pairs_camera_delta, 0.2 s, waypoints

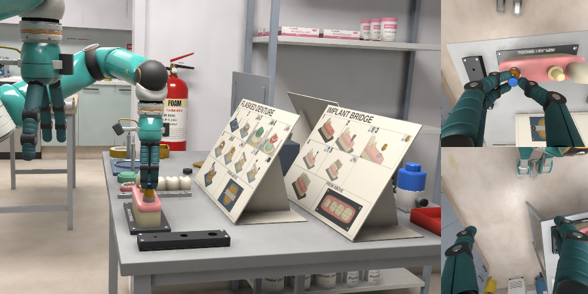R -271 -10 771, -5 98 18, -8 -18 98, 126, tips 0 -75 146, 12 74 147, -12 74 147. L -161 76 1145, -4 99 13, -13 -13 98, 9, tips 0 14 145, 12 -13 146, -12 -13 147. Base. Camera 398, 5 -98 -18

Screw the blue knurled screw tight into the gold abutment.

R: position x=+0 y=+0 z=+0 | L: position x=+0 y=+0 z=+0 rotation rx=-0.3 ry=+7.4 rz=+1.3 grip=-9 thumb thumb_x=+0 thumb_y=-14 thumb_z=-7 index index_x=+0 index_y=+10 index_z=-4 middle middle_x=+0 middle_y=+12 middle_z=-5 | base forward=+0 left=+0 turn_left=+0.0
